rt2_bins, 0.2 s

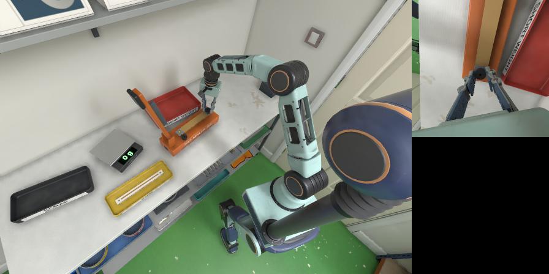R 581 163 107, 0 0 -100, 61 80 0, 29. Base. Camera -80 452 873, 52 -23 -82, -32 -95 6

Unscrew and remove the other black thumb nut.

0 128 128 128 128 128 208 209 128 128 128
